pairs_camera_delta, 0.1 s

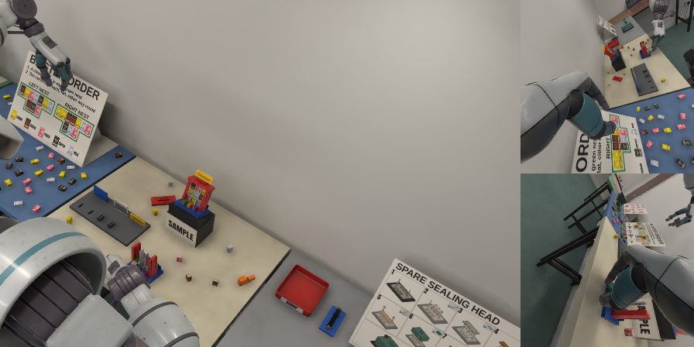R -404 317 1435, 11 40 91, -72 -60 35, 11, tips 22 36 153, 23 80 155, 9 54 93. L -694 -305 1608, -17 74 65, -94 -32 11, 16, tips 22 -32 153, 23 -84 154, 9 -54 93. Base. Camera 1274, 17 -74 -66

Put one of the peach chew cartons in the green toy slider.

R: position x=+8 y=-6 z=+7 grip=+1 thumb thumb_x=+0 thumb_y=+0 thumb_z=+0 index index_x=+0 index_y=+0 index_z=+0 middle middle_x=+0 middle_y=+0 middle_z=+0 | L: position x=+0 y=+0 z=+0 grip=+1 thumb thumb_x=+0 thumb_y=+1 thumb_z=+0 index index_x=+0 index_y=+0 index_z=+0 middle middle_x=+0 middle_y=+0 middle_z=+0 | base forward=+0 left=+0 turn_left=+0.0
